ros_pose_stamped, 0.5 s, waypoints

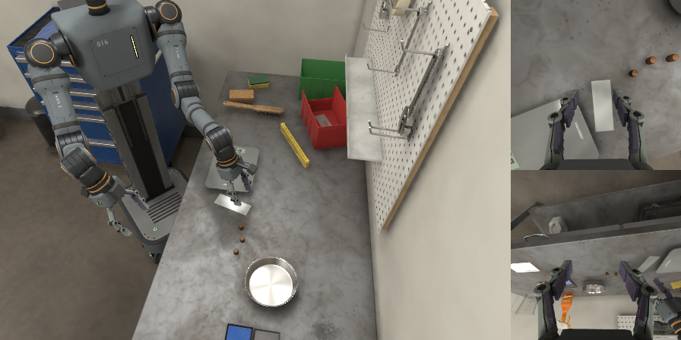R 633 -219 149, 36 25 -90, -57 82 0, 80. L 688 114 64, 29 12 -95, 41 -91 1, 60. Camera 1287 -268 1003, -53 39 -76, 59 81 0
right_pose: {position: {x: 0.6333, y: -0.2192, z: 0.1487}, orientation: {x: -0.290, y: 0.930, z: 0.070, w: 0.215}}
right_gripper: {position: 0.0805}
left_pose: {position: {x: 0.6879, y: 0.1142, z: 0.0643}, orientation: {x: -0.965, y: -0.208, z: -0.157, w: 0.031}}
left_gripper: {position: 0.0597}

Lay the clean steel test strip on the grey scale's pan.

right_pose: {position: {x: 0.6333, y: -0.2184, z: 0.1489}, orientation: {x: -0.291, y: 0.930, z: 0.070, w: 0.214}}
left_pose: {position: {x: 0.6868, y: 0.0972, z: 0.0331}, orientation: {x: -0.959, y: -0.237, z: -0.152, w: 0.039}}
